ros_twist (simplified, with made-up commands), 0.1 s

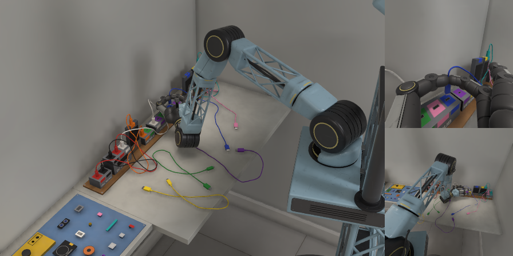R 773 -447 930, 53 -84 9, -85 -53 0, 0, tips 0 -12 159, 30 99 175, 0 7 161, -30 97 175. Base. Camera 116 1435 2290, 22 -76 -61, -96 -27 -2

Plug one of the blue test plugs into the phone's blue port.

twist: {linear: {x: 0.000, y: 0.000, z: 0.000}, angular: {x: 0.00, y: 0.00, z: 0.00}}
gripper: {position: 0.000}
thumb: {thumb_x: 0.000, thumb_y: 0.000, thumb_z: 0.000}
index: {index_x: 0.000, index_y: 0.000, index_z: 0.000}
middle: {middle_x: 0.000, middle_y: 0.000, middle_z: 0.000}
ring: {ring_x: 0.000, ring_y: 0.000, ring_z: 0.000}
cmd_vel: {linear: {x: 0.000, y: 0.000}, angular: {z: 0.00}}
